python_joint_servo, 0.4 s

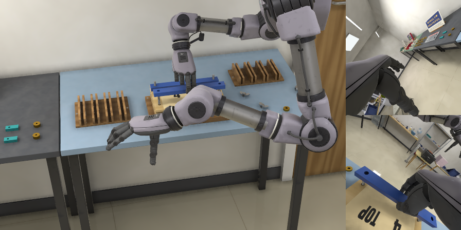R joints -13 13 113 51 -101 -88, 281 -223 138, 0 2 -100, -18 98 2, 22, tips 15 28 124, 22 65 125, 5 65 126, -12 43 56, -28 40 51. L joints -20 18 130 0 -50 0, 432 342 310, 41 23 -89, -91 21 -36, 96, tips 15 12 123, 26 -105 124, 5 -106 125, -16 -106 122, -40 -102 103. Torso joints 658. Base. Camera 282 1489 1264, 3 -81 -59, -100 -1 -3
right.servo_j([-0.225, 0.224, 1.978, 0.895, -1.759, -1.536])
right.gripper.move(0.022)
right.move_thumb(0.015, 0.028, 0.124)
right.move_index(0.022, 0.065, 0.125)
right.move_middle(0.005, 0.065, 0.126)
right.move_ring(-0.012, 0.043, 0.056)
right.move_little(-0.028, 0.040, 0.051)
left.servo_j([-0.352, 0.314, 2.270, 0.000, -0.868, -0.001])
left.gripper.move(0.096)
left.move_thumb(0.015, 0.012, 0.123)
left.move_index(0.026, -0.105, 0.124)
left.move_middle(0.005, -0.106, 0.125)
left.move_ring(-0.016, -0.106, 0.122)
left.move_little(-0.040, -0.102, 0.103)
torso.move(0.658)
base.move(0.000, 0.000, 0.000)

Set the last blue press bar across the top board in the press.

right.servo_j([-0.223, 0.205, 1.939, 0.866, -1.742, -1.581])
right.gripper.move(0.007)
right.move_thumb(0.019, 0.062, 0.110)
right.move_index(0.020, 0.046, 0.119)
right.move_middle(0.005, 0.048, 0.118)
right.move_ring(-0.012, 0.042, 0.056)
